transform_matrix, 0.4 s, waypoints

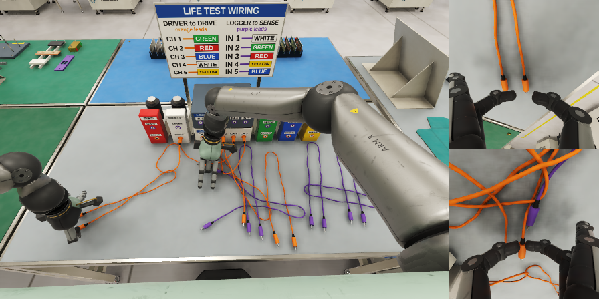R 549 58 27, -12 20 -97, -99 -4 11, 6, tips 0 -15 129, 23 89 140, 0 9 130, -23 89 140. L 340 462 37, 1 23 -97, -93 -34 -9, 23, tips 0 22 129, 23 -99 132, 0 -20 130, -23 -102 129. Base. Head -2 53. Camera 129 0 698, 60 -2 -80, -3 -100 0
right matrix: 0.019 -0.993 -0.116 0.549 -0.979 -0.042 0.200 0.058 -0.203 0.109 -0.973 0.027; gripper: 0.006; thumb: 0.000 -0.015 0.129; index: 0.023 0.089 0.140; middle: 0.000 0.009 0.130; ring: -0.023 0.089 0.140
left matrix: 0.355 -0.935 0.013 0.340 -0.911 -0.343 0.231 0.462 -0.211 -0.093 -0.973 0.037; gripper: 0.023; thumb: 0.000 0.022 0.129; index: 0.023 -0.099 0.132; middle: 0.000 -0.020 0.130; ring: -0.023 -0.102 0.129
base: 0.000 0.000 0.000
head: -0.033 0.927

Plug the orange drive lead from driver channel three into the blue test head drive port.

right matrix: 0.018 -0.993 -0.118 0.549 -0.979 -0.042 0.199 0.057 -0.203 0.112 -0.973 0.046; gripper: 0.000; thumb: 0.000 -0.008 0.125; index: 0.023 0.083 0.142; middle: 0.000 -0.003 0.124; ring: -0.023 0.083 0.143
left matrix: 0.355 -0.935 0.013 0.340 -0.911 -0.343 0.230 0.463 -0.211 -0.093 -0.973 0.037; gripper: 0.024; index: 0.023 -0.104 0.127; ring: -0.023 -0.102 0.130
